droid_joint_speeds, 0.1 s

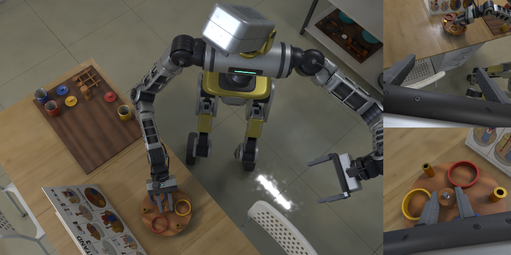R joints 9 34 -19 102 -149 48 7, 529 -236 80, 73 23 -64, 30 -95 -1, 29. L joints 59 60 -31 93 -66 89 -42, 467 248 380, 16 -75 -65, -97 -24 3, 110. Torso joints 429. Base. Camera 864 -127 1511, -43 -3 -90, -10 99 2

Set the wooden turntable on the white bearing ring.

[-0.02, 0.02, 0.01, 0.00, 0.02, -0.03, -0.01, 1.00, -0.01, 0.01, 0.01, 0.01, 0.01, 0.00, 0.00, 0.00, 0.000, 0.000, 0.000, 0.00]
